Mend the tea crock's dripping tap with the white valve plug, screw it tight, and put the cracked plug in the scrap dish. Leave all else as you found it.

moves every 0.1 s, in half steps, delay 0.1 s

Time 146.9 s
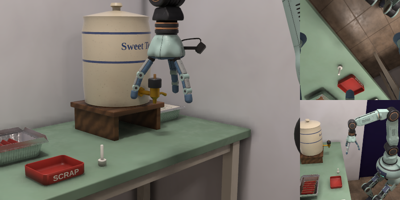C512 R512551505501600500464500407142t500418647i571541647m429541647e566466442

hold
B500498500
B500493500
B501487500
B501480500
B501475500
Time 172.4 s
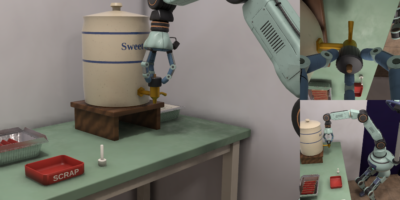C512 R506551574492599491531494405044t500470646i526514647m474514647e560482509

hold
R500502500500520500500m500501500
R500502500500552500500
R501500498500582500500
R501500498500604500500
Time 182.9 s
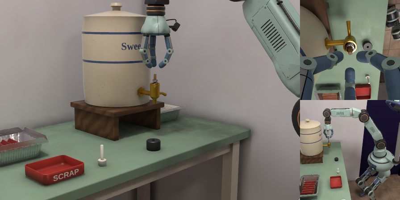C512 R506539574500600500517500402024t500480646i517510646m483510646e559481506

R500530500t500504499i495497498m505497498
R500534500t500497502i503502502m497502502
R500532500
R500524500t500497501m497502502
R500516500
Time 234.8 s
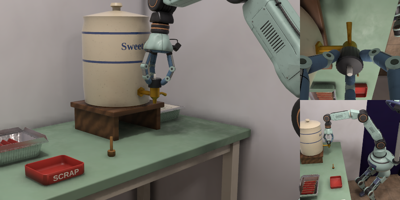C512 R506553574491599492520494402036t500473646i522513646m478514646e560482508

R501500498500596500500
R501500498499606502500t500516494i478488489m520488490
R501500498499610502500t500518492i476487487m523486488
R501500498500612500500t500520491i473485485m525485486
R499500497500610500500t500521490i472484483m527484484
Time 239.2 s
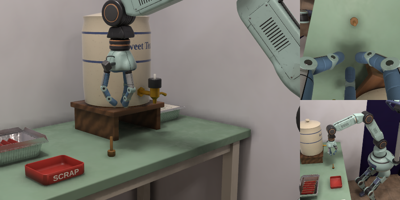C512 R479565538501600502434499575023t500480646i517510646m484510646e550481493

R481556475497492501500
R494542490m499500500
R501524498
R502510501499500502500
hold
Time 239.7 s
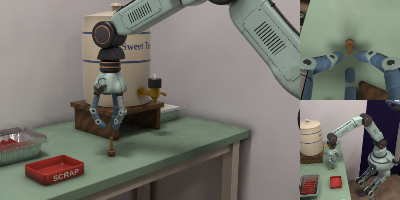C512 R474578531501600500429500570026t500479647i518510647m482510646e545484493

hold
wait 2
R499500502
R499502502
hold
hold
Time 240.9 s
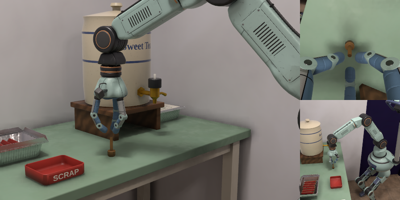C512 R474582531500600500429500570018t500483645i514508645m486509645e545485493

R500540500t500497502i504502502m497502502
R500526500t500497502
R500514500
Ri502501501m498501501
hold
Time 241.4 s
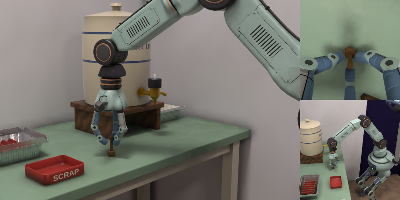C512 R474590531500600500429500570023t500481647i517509647m484510646e542487495

Rt500506500i496498500m504497500
hold
Rt500506500i495497500
Rt500506500i495497500m504498500
Rt500506500i495497500m504498500
Rt500506500i495497500m504498500
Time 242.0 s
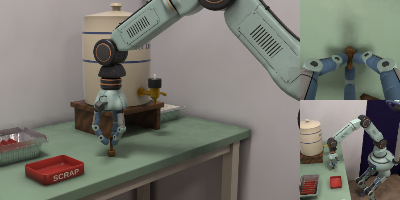C512 R474590531500600500429500570011t500488647i512507647m488507647e542487495

Rt500506500i495497500m505497500
Rt500505497i493496496m506496496
Rt500513492i483490488m516490489
Rt500520486i474485479m525485480
Rt500521486i473485478m527485479
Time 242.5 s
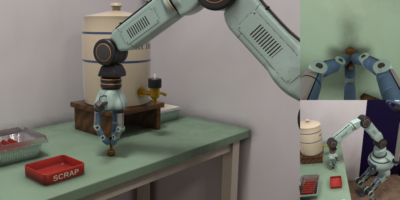C512 R474590531500600500429500570003t500492647i509505647m490505647e542487495

hold
hold
R500490500i474487479
R500478500
R499460497
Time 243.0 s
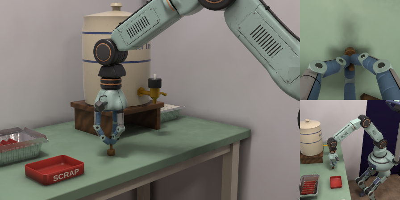C512 R474589531500600500429500570001t500494646i508504646m491505646e543487495

R495450493
R482452478
R469464460
R451480440
R439494425
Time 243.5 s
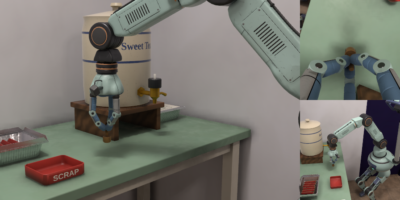C512 R470578526500600500429500570001t500494646i508504646m490505646e544485492

R433500415
R434502416
R435502419t500519488i473488480m527486479
R438502422
R444504432
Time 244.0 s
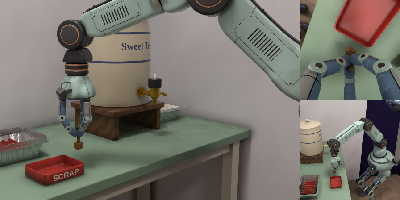C512 R453577505500600501429500570001t500494646i508504646m490505646e534491485

R455506446
R470508465
R485506481
R493502492
hold
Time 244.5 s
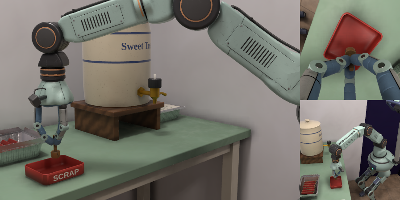C512 R442578493500600500429500570001t500494646i508504646m490505646e527499480

hold
Ri473489479m528486478
hold
R500508500
R500518500
R500530500
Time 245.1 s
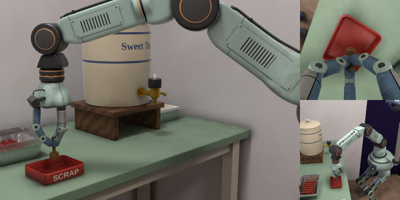C512 R442580492500600500429500570001t500494646i508504646m490505646e526499480

R500536500
R500534500
R500528500
R500520500
R499512502
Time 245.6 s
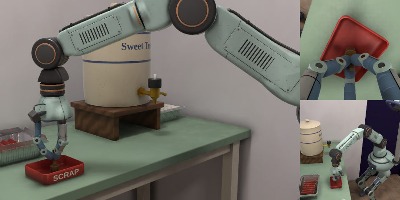C512 R442588492500600500429500570001t500494646i508504646m490505646e525501481

hold
hold
Rt499518488i472490479m528487478
hold
Rt500514492i479491486m522490485
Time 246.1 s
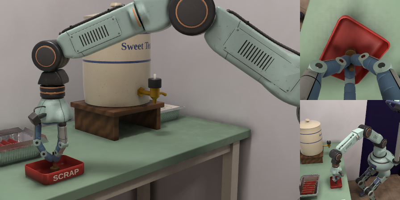C512 R442589493500600500429500570001t500494645i508504646m491505646e524501481

Rt500505498i492497496m508496496
Rt500499500i501500500m499500500
Rt500497500i502501500m497501500
R500502500t500495500i504502500m496502500
Rt500488500i509505500m492505500
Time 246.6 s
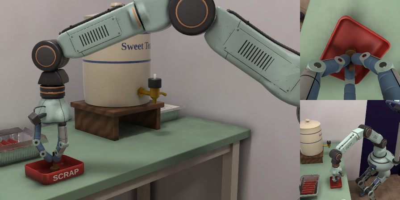C512 R442589493500600500429500570007t500491646i510505647m488506647e525501481

Ri508505500
Ri505503500m497502500
hold
hold
R500498500
R500490500
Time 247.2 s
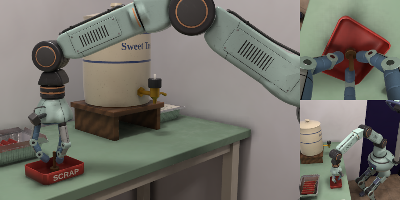C512 R442589493500600500429500570025t500480646i518510646m483510646e524501481

R501480498
R504462496
R508444493t500494500i505504500m494504500
R521430484t500490500i508505500m491505500
R533422474m492505500
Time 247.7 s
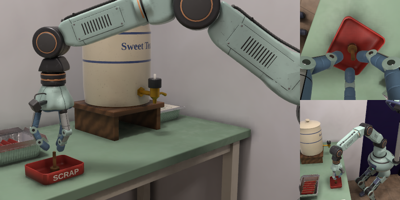C512 R443581492500600500429500570027t500479646i518510646m482510646e527498480

R540420469
R541422467
R533442474
R521462484
R509482491
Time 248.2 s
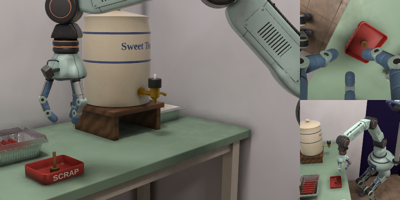C512 R453561484499600501429499570044t500470646i525515647m474515646e538486476

hold
hold
hold
hold
hold
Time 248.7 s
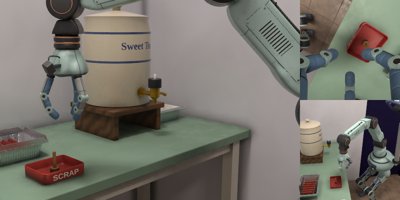C512 R454559483500600500429500570044t500470646i526515647m474515646e540485476

hold
hold
hold
hold
hold
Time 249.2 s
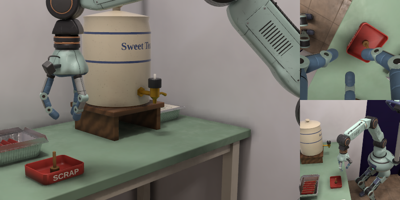C512 R454559483500600500429500570044t500470646i526515647m474515646e539485476

done
